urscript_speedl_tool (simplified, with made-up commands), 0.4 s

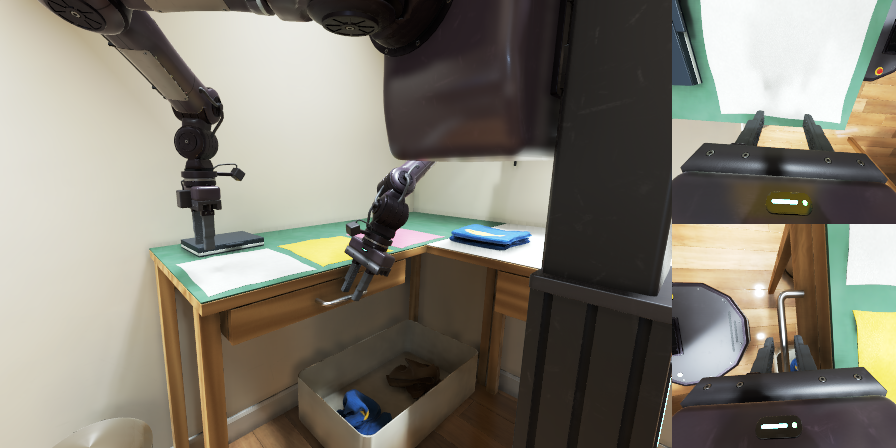R 38 284 695, -42 91 -3, -62 -26 74, 28. L -287 154 657, 0 100 0, 64 0 -77, 56. Base. Camera 1031, 0 17 99, 100 0 0

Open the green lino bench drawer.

right: speedl(in_tool([0.002, -0.001, 0.037, 0.00, 0.00, 0.00]), a=5)
right: rq_move(189)
left: speedl(in_tool([0.000, 0.000, 0.000, 0.00, 0.00, 0.00]), a=5)
left: rq_move(126)
set_base([0.000, 0.000, 0.000])
